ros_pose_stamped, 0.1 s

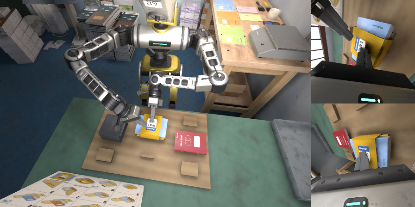R 500 -44 114, 5 64 -77, -5 -77 -64, 0. L 454 -8 91, 71 -4 -71, -70 5 -71, 0. Base. Camera 847 43 790, -58 -5 -81, -9 100 0
right_pose: {position: {x: 0.5002, y: -0.0443, z: 0.1136}, orientation: {x: -0.940, y: 0.034, z: -0.012, w: 0.340}}
right_gripper: {position: 0.0000}
left_pose: {position: {x: 0.4541, y: -0.0081, z: 0.0907}, orientation: {x: -0.632, y: 0.673, z: -0.278, w: 0.265}}
left_gripper: {position: 0.0003}
base: {forward: 0.0000, left: 0.0000, turn_left: 0.000}

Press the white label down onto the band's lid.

right_pose: {position: {x: 0.4978, y: -0.0429, z: 0.1126}, orientation: {x: -0.940, y: 0.033, z: -0.010, w: 0.340}}
left_pose: {position: {x: 0.4549, y: -0.0075, z: 0.0898}, orientation: {x: -0.632, y: 0.673, z: -0.279, w: 0.265}}
left_gripper: {position: 0.0000}
base: {forward: -0.0001, left: 0.0000, turn_left: 0.000}
